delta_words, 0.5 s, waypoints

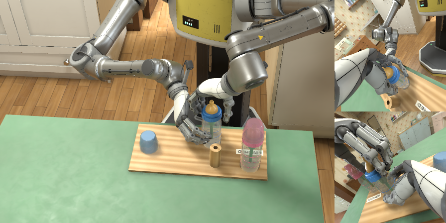R 83 1042 995, 81 41 -43, -47 0 -88, 51, tips 13 17 134, 25 83 135, 7 84 135, -11 82 131. L 92 968 994, 1 100 0, 81 -1 -58, 68, tips 12 -9 134, 25 -93 136, 6 -93 135, -11 -94 131. Camera 1106, -3 70 72, 100 4 0

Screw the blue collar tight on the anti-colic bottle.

R right 0 tipaway 0 close 15t503538489i499479496m499488498r500495499 L left 3 away 2 ccw 50 tipleft 1 close 1t500500500i500500500m500500500r500499500
